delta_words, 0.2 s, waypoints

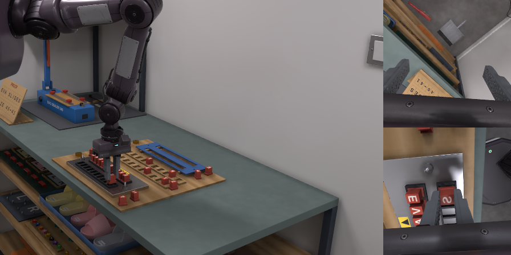R -218 623 1409, 0 100 0, -78 0 -63, 19. L -895 319 1827, 0 100 0, -99 0 13, 110. Base. Camera 683, 2 31 95, 100 -5 0

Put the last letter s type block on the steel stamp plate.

R down 3 away 1 tipaway 0 close 19 L right 0 B500500500
